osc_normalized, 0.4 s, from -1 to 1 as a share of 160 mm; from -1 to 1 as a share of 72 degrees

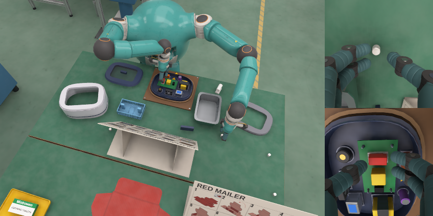R 285 0 66, 2 -1 -100, -94 34 -2, 32, tips 0 -25 146, 12 24 146, -12 25 147. L 650 280 39, 0 -1 -100, 94 -34 0, 21, tips 0 20 146, 12 -19 147, -12 -18 147. Base. Camera 1114 -71 1100, -52 4 -86, 7 100 0

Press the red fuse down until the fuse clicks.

[-0.127, 0.039, 0.009, 0.009, 0.014, 0.000, 0.51, 0.000, 0.000, 0.000, 0.000, 0.000, 0.000, 0.000, 0.000, 0.000, 0.000, 0.000, 0.000, 0.000, 0.000, 0.000, 0.66, 0.000, 0.000, 0.000, 0.000, 0.000, 0.000, 0.000, 0.000, 0.000, 0.000, 0.000, 0.000]
